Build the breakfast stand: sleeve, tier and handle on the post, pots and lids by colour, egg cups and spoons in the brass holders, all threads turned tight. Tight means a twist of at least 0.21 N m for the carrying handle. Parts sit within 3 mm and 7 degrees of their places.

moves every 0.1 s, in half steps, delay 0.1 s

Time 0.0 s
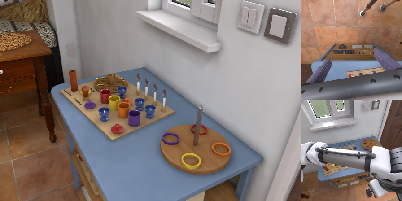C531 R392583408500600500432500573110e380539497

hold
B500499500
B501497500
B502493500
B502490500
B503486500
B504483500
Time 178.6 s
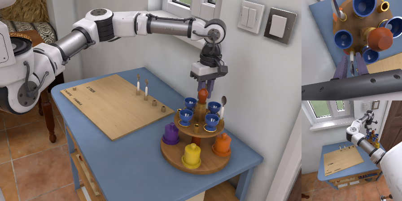C531 R551617448500600500412500452023e462561465

hold
hold
R500472500e500480496
R498442500e499464492
R494412505500498500500e495454490
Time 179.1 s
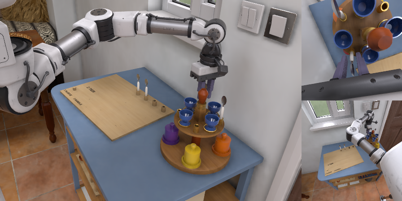C531 R551613448500600500412500452023e462557464

R487406515
R466436547500496500500
R444480575500494500500
R432514592500494500500e425506535
R430528593500494500500e422506531
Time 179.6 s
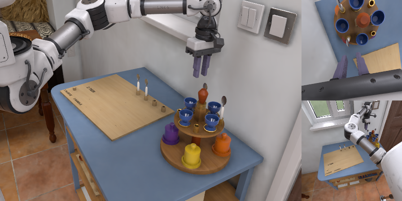C531 R542599459500600500414500449023e451553468

R430536591500494500500
R432538590500492500500
R432538590500492500500
R432536590502494500500e437518518
R432536588502494500500e441514513
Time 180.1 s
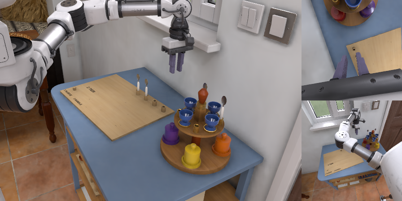C531 R524608482500600500417500444023e432558474

R432538588500494500500e445518511
R434542588500494500500e449524509
R436544588500494500500e454522506
R443550577500494500500e462528505
R451554563500494502500
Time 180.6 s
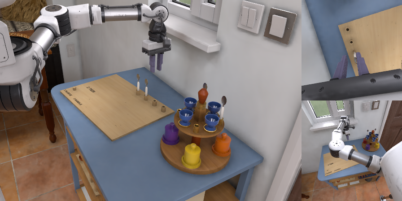C531 R507618505501600500421500439023e419564476

R469550539
R486538521502498500500
R497522506
hold
hold
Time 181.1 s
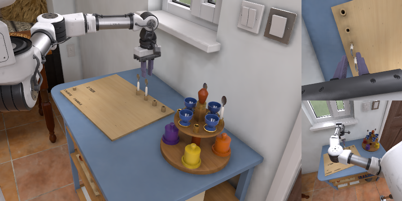C531 R501628512500600500422500437023e417569476

hold
R500518500500498500500
R500538500
R500558500500498500500e500524502
R500566500500498500500e502526502
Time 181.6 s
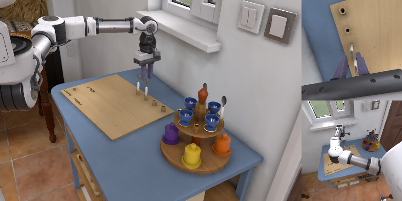C531 R501635512500600500423500436023e417572477

R500562500500498500500
R500548500500498500477
R500530500
R500514500
hold
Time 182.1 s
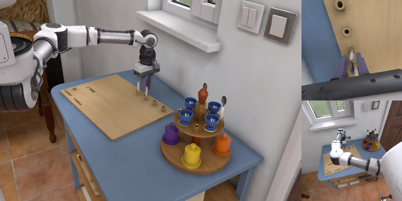C531 R501646512500600500424500435023e418577477

hold
R500500500
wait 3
R500474500
R502446496
R508422479500502500500e500454498
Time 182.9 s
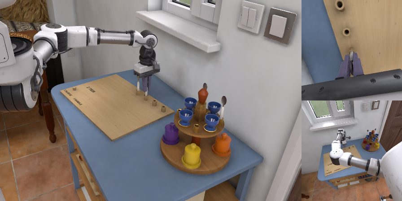C531 R501643512500600500424501435008e417575477

R514416459500506500500
R524422434500508500500
R531438415500508500500
R535450402498506500500e518468496
R537456400498508500500e524470496
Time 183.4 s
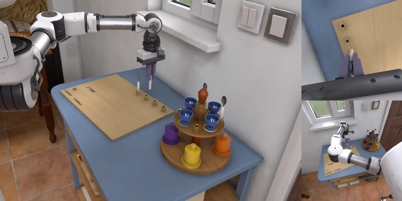C531 R506625500500600501421501439008e417567476

R537458400500508500500e528474496
R537460400500508500500e530472493
R537460398498508500500
R537460400498508500500
R537460400500506500500
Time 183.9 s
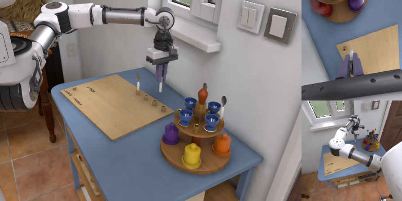C531 R517613471500600500416501445008e427558474

R535462400500506500500e551470485
R537462398500508500500e553470483
R537468398498508500500e557478483
R534488407498508500500e557486483
R529510423500506500500
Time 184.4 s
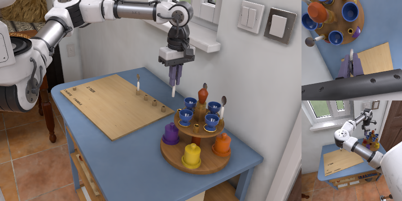C531 R526604445500600500413500451008e441552470

R518526454
R506530481
R500522496
hold
hold
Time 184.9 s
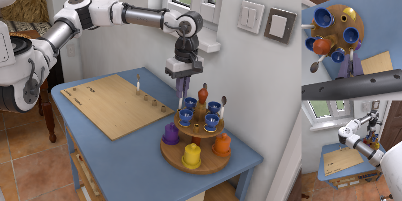C531 R529609436500600501412500453008e445554470

hold
R500502502498498500500
R500506500498494498500
R500508500498492498500
R500510500
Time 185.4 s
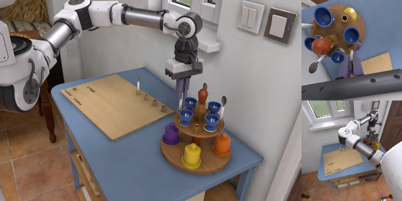C531 R529610436501600499414501450008e444554470

R500512500
R500512500
R500512500
R500512500
R500512500
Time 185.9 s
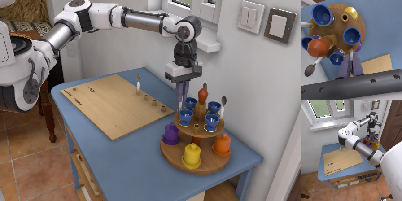C531 R529614437501600499414500449008e444556471

R500512500
R500512500
R500512500
R500510500500500500515
R500506500
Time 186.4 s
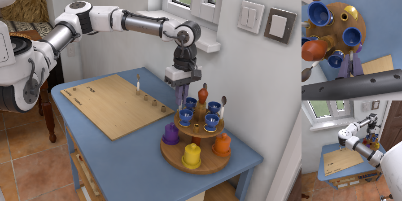C531 R529617437501600499414501449008e445558471

hold
hold
hold
hold
hold
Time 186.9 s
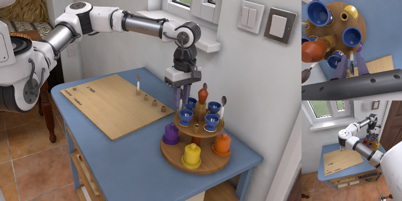C531 R530617437501600499414500449023e445558471

hold
R500472500
R500442500e497468492
R497414506e491452489
R492406519
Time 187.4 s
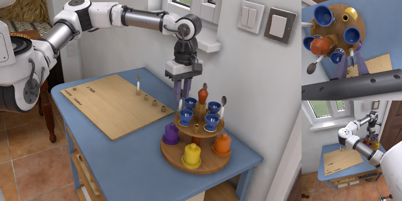C531 R529609437501600499414501449023e444555470

R477434554500498500500
R462476590500494500500
R455510608500494502500e433512518
R455524608500494502500e437516516
R455530606e441520513
